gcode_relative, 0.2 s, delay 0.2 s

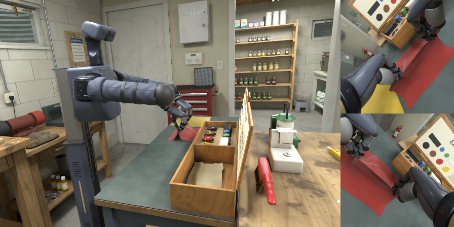R 463 31 47, 2 -1 -100, 99 -11 3, 0, tips 15 34 124, 21 47 124, 5 49 125, -13 47 122, -27 49 109. L 504 184 47, 2 -2 -100, -80 60 -2, 0, tips 16 -43 124, 22 -53 127, 3 -48 126, -12 -47 122, -28 -49 110. Base. Camera 431 -1129 432, -2 97 -25, 100 0 -7

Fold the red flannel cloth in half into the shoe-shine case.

T1 G91 G1 X0.3 Y0.5 Z12.6
T2 G91 G1 X-0.7 Y-0.5 Z12.5 A0.0 B0.0 C0.0 S0.1
